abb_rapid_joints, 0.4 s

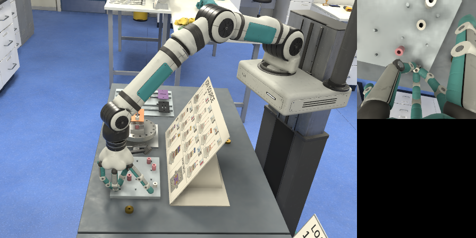R joints -14 68 63 0 49 -20, 716 159 29, 0 0 -100, 83 56 0, 10, tips 0 -14 146, 110 -35 132, 8 10 147, -7 10 147, -111 -36 131. Torso joints 803. Base. Camera 911 1027 793, -35 -79 -50, -93 37 8
MoveAbsJ [-13.5,67.7,63.1,0.0,49.2,-20.3], vmax, fine, tool0;
g_MoveTo 10.0;
Set_thumb [0.0,-14.3,146.4];
Set_index [109.7,-35.5,132.1];
Set_middle [7.6,9.7,146.7];
Set_ring [-7.3,9.9,146.7];
Set_little [-110.7,-36.1,131.2];
Set_torso [802.6];
Set_base [0.0,0.0,0.0];

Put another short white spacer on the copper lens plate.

MoveAbsJ [-13.6,66.5,63.9,0.0,49.6,-20.3], vmax, fine, tool0;
g_MoveTo 0.0;
Set_thumb [0.0,-5.8,141.9];
Set_index [100.3,-32.4,139.8];
Set_middle [3.5,4.2,142.6];
Set_ring [-2.9,4.1,142.6];
Set_little [-99.9,-32.5,140.3];
Set_base [0.0,-0.1,0.0];
